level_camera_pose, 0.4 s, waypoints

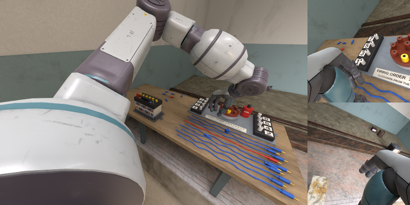R 678 138 -72, 0 100 0, 94 0 33, 119, tips 21 -14 152, 30 130 154, 6 130 155. L 366 357 497, -1 100 1, 20 1 -98, 24, tips 21 -36 153, 33 -80 155, 9 -80 154. Base. Head 70 31. Camera 497, 0 52 86, 100 0 0
R669535232500600500594500533119t500500500i500500500m500500500 L592589374499600501520501402024t500500500i500500500m500500500 B500500500 E500500

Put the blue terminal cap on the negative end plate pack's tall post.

R669534232 L612603366501600501509500400025
